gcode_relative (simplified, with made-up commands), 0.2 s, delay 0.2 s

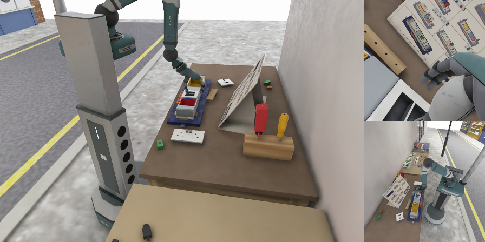R 248 -380 96, 3 0 -100, 38 -93 1, 65, tips 15 8 125, 24 88 126, 6 87 125. Base. Camera -823 -997 688, 70 46 -54, 53 -85 -3

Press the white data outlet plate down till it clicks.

G91 G1 X2.5 Y-6.3 Z-4.5 A-0.3 B0.2 C0.3 S56.8
M100 (thumb) 0.0 2.3 -0.5
M100 (index) 0.1 -1.3 0.0
